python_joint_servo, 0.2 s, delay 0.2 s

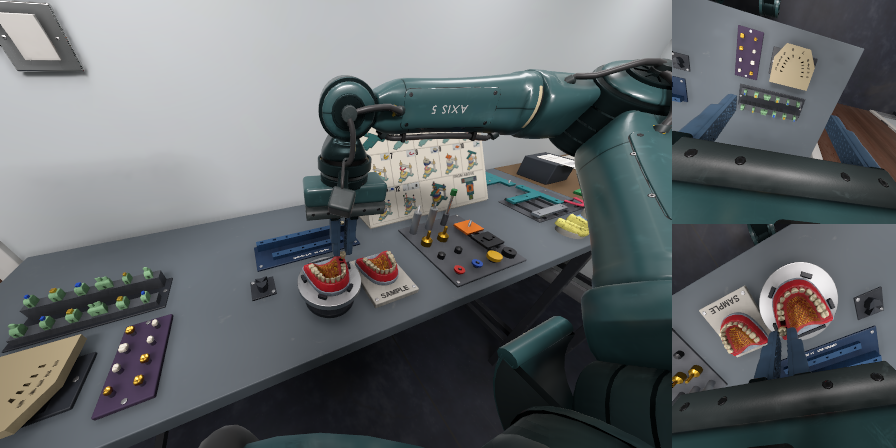R joints 124 44 -103 117 -64 89 -97, 369 -155 100, 0 0 -100, 23 97 1, 9. L joints -15 139 41 95 139 -98 34, 380 268 257, 0 0 -100, 0 100 0, 110. Torso joints 261. Base. Head -23 35. Camera 110 -34 346, 75 -32 -57, -39 -92 0
right.servo_j([2.157, 0.773, -1.798, 2.044, -1.119, 1.553, -1.692])
right.gripper.move(0.009)
left.servo_j([-0.266, 2.427, 0.714, 1.663, 2.424, -1.718, 0.594])
left.gripper.move(0.110)
torso.move(0.261)
base.move(0.000, 0.000, 0.000)
head.move(-0.400, 0.611)

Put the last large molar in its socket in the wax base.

right.servo_j([2.145, 0.773, -1.798, 2.052, -1.124, 1.545, -1.701])
right.gripper.move(0.008)
